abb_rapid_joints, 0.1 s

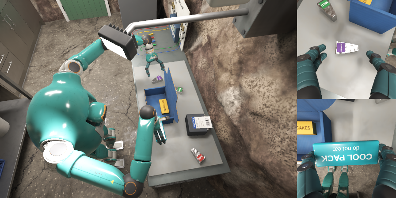R joints 79 49 -54 109 -106 99 -21, 470 -120 141, 24 0 -97, 5 -100 2, 126, tips 0 -83 140, 12 82 142, -12 83 141. L joints 54 70 -37 78 -76 77 -146, 534 338 99, 18 -49 -85, -94 -34 0, 101, tips 0 60 146, 12 -58 147, -12 -59 147. Torso joints 486. Base. Camera 392 -425 1005, 5 51 -86, 99 -15 -3
T_ROB_R: MoveAbsJ [78.5,48.6,-54.3,108.8,-106.0,98.9,-21.2], vmax, fine, tool0;
T_ROB_R: g_MoveTo 126.1;
T_ROB_R: Set_thumb [0.0,-83.4,140.2];
T_ROB_R: Set_index [11.5,81.9,141.6];
T_ROB_R: Set_middle [-11.5,82.8,140.9];
T_ROB_L: MoveAbsJ [53.6,69.6,-36.8,78.2,-75.6,77.1,-145.8], vmax, fine, tool0;
T_ROB_L: g_MoveTo 101.2;
T_ROB_L: Set_thumb [0.0,59.7,145.6];
T_ROB_L: Set_index [11.5,-58.5,146.8];
T_ROB_L: Set_middle [-11.5,-58.8,146.6];
Set_torso [486.4];
Set_base [0.0,0.0,0.0];

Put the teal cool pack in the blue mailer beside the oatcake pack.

T_ROB_R: MoveAbsJ [84.8,39.9,-58.1,102.5,-105.9,99.4,-16.4], vmax, fine, tool0;
T_ROB_R: Set_thumb [0.0,-71.8,145.5];
T_ROB_R: Set_index [11.5,73.3,145.5];
T_ROB_R: Set_middle [-11.5,74.6,144.9];
T_ROB_L: MoveAbsJ [53.6,69.7,-36.6,78.4,-75.5,77.1,-145.8], vmax, fine, tool0;
T_ROB_L: g_MoveTo 101.5;
T_ROB_L: Set_thumb [0.0,59.2,145.6];
T_ROB_L: Set_index [11.5,-58.9,146.7];
T_ROB_L: Set_middle [-11.5,-59.1,146.5];
